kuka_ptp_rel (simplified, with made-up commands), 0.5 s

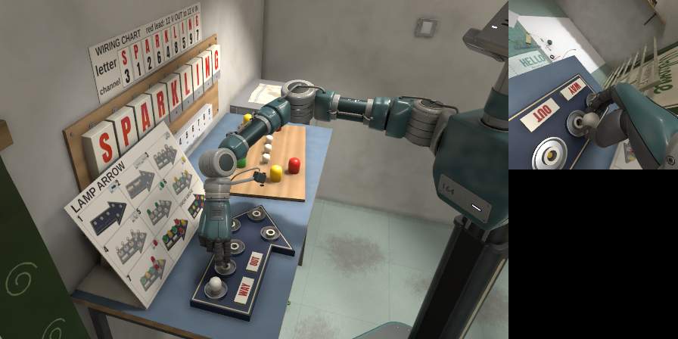R joints 91 50 -102 77 122 -52 -53, 613 -196 78, 1 1 -100, 40 92 1, 19, tips 15 29 124, 24 62 125, 6 64 125, -10 42 56, -22 41 51. Torso joints 699. Base. Camera 840 417 758, -37 -75 -55, -90 43 3

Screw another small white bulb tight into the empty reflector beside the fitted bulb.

PTP_REL {A1 0.04, A2 0.28, A3 0.00, A4 0.55, A5 -0.24, A6 0.12, A7 0.31}
GRIP(4.1)
